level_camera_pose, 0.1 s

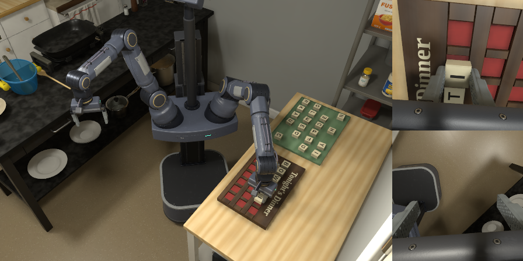R -465 1039 1062, 0 100 0, -99 0 -12, 110. L 251 1278 827, 0 100 0, -80 0 60, 33. Base. Camera 1338, -1 72 69, 100 2 0
R384760515500600500401500488110 L563819457500600500420500560033 B500500500

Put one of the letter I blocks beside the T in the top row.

L563820457500600500420500560024
